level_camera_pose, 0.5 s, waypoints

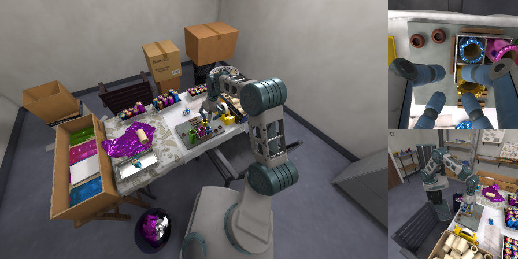R 99 628 548, 0 100 0, -98 0 22, 38, tips 0 -27 158, 28 0 158, 0 29 157, -28 0 158. Base. Head 19 54. Camera 765, 0 81 59, 100 0 0
R525657387500600500402500522038t500500500i500500500m500500500r500500500 B500500500 E500500

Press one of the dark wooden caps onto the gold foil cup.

R545668388500600500400500510031t500502500i498500500m500496500r502500500
